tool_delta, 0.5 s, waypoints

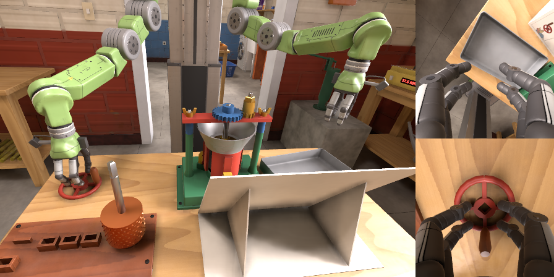R -379 447 504, 0 100 0, -14 0 99, 40, tips 18 -28 147, 18 28 147, -18 28 146, -18 -28 146. L 442 269 642, 0 100 0, -67 0 -74, 43, tips 18 30 147, 18 -29 146, -18 -29 146, -18 29 147. Base. Camera 490, 3 50 86, 100 -5 0

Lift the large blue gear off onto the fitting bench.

R469496422501500501546t500476499i500524499m500524500r500477500 L500500501500500500499t500500500i500500500m500500500 B499500500
